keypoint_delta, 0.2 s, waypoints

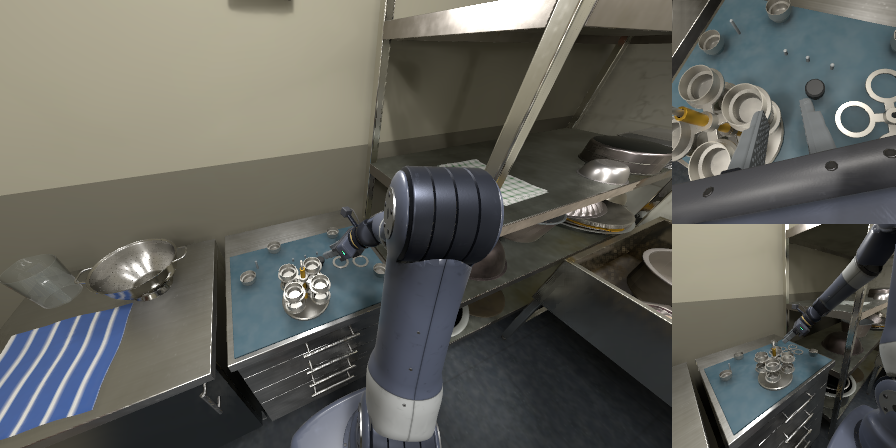R -18 513 522, -62 71 33, 48 1 88, 34. Base. Camera 671, 0 61 79, 100 0 0

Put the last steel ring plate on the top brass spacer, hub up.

R521515536501499510513499514 B500500500
